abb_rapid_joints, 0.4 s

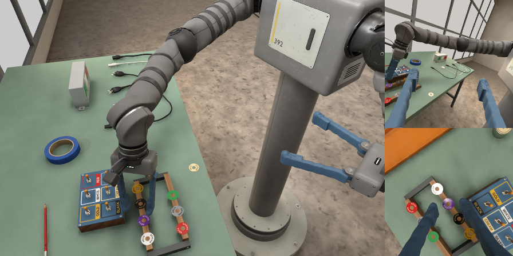R joints 77 -7 -73 39 -138 91 -30, 697 88 102, 17 19 -97, 72 -69 -1, 46. L joints -2 32 35 123 -92 109 -74, 362 267 309, 23 -97 -7, -96 -24 12, 124. Camera 795 485 736, -41 -60 -69, -83 56 0
T_ROB_R: MoveAbsJ [77.4,-6.6,-73.2,39.4,-137.9,91.3,-29.5], vmax, fine, tool0;
T_ROB_R: g_MoveTo 46.0;
T_ROB_L: MoveAbsJ [-2.1,32.0,34.5,123.5,-91.7,108.8,-74.1], vmax, fine, tool0;
T_ROB_L: g_MoveTo 124.0;

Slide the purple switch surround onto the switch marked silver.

T_ROB_R: MoveAbsJ [77.3,-8.1,-73.4,36.6,-138.0,90.1,-30.3], vmax, fine, tool0;
T_ROB_L: MoveAbsJ [-2.1,31.9,34.6,123.5,-91.7,108.8,-74.1], vmax, fine, tool0;
